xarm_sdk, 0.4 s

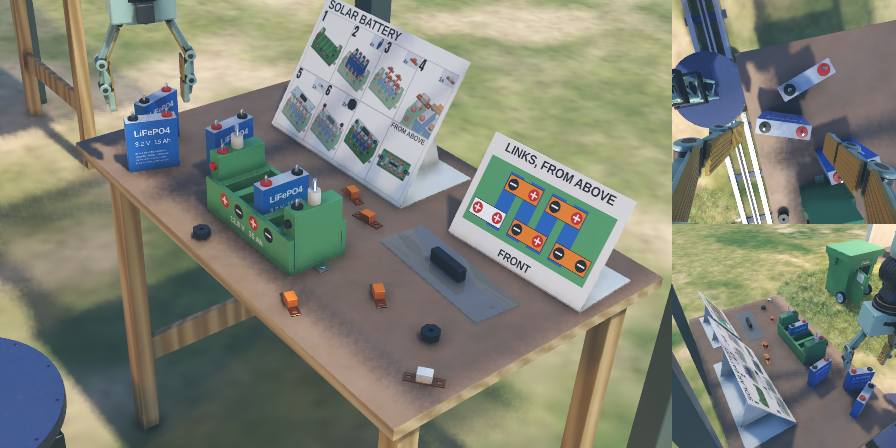R 455 -174 957, 1 0 -100, 94 -33 1, 126. Base. Camera -320 -1713 1787, 53 65 -55, 79 -61 3
arm.set_servo_cartesian([454.7, -174.0, 957.3, 179.5, 0.0, 70.7])
arm.set_gripper_position(610)
base.move(0.0, 0.0, 0.0)

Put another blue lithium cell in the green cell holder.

arm.set_servo_cartesian([453.2, -170.8, 955.4, 180.0, 0.1, 70.4])
base.move(0.1, -0.1, 0.0)
